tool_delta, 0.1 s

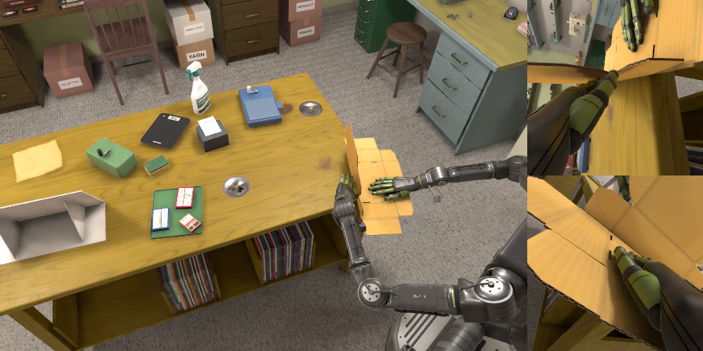R 494 1413 1053, -39 92 2, -92 -39 4, 29, tips 56 104 74, 27 143 98, 3 153 103, -18 143 99, -39 123 85. L 247 1306 983, -38 79 48, -64 14 -75, 30, tips 59 -102 74, 26 -141 101, 5 -153 102, -17 -145 97, -40 -122 85. Base. Camera 2125, -2 76 65, 100 3 0

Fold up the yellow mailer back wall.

R504493509507501499485t500500500i501499499m506492508r503497503l500500500 L513487489487511500499t501499500i501495493m499500499r500501501l500500500 B500500500
